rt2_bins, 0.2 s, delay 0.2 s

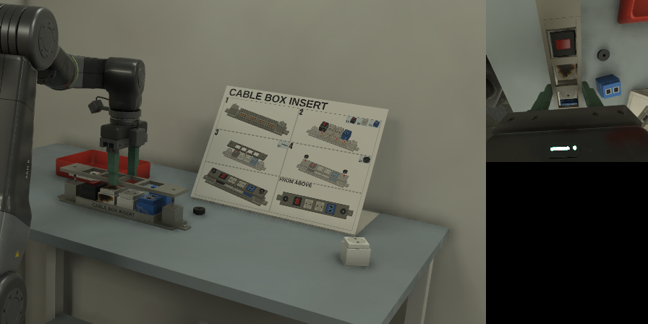R 378 385 933, 0 0 -100, 77 64 0, 57. Base. Camera 30 -1039 1352, 40 89 -24, 92 -39 8

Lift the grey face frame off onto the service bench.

0 121 122 132 128 128 128 145 128 128 128
